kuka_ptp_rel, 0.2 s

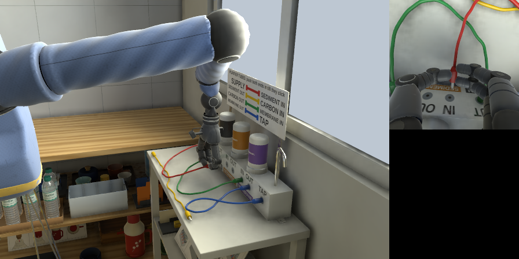R joints 105 28 -118 102 -67 9 80, 757 -115 51, -1 0 -100, 13 99 0, 7, tips 0 -16 158, 15 13 161, -15 13 160. Torso joints 576. Base. Camera 111 -1188 641, 45 83 -33, 88 -48 0

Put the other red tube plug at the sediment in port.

PTP_REL {A1 -0.18, A2 -0.17, A3 -0.04, A4 -1.02, A5 0.00, A6 0.23, A7 -0.78}
GRIP(0.0)
